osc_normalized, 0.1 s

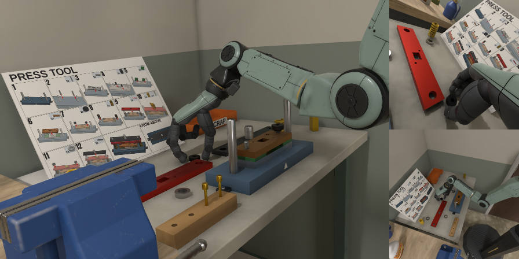R 496 390 19, 0 0 -100, 14 99 0, 38, tips 19 28 149, 31 84 150, 8 85 150, -13 48 80. Base. Camera -389 382 306, 97 0 -24, -2 -100 -8

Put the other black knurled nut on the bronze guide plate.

[0.000, 0.000, 0.000, 0.000, 0.000, 0.000, 0.42, -0.002, 0.021, 0.001, 0.000, -0.014, 0.000, 0.000, -0.020, 0.000, 0.000, 0.000, 0.000, 0.000, 0.000, 0.000]
